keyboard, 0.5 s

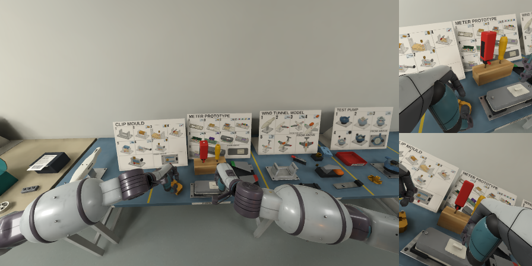R 88 585 386, -18 93 32, -3 -33 94, 0, tips 30 54 100, 26 59 153, 9 55 93. L -112 600 371, 43 90 2, 4 0 -100, 12, tips 24 -35 133, 26 -81 136, 9 -54 93. Base. Camera 688, 0 61 79, 100 0 0

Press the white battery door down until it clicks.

R> d17 r55 s10
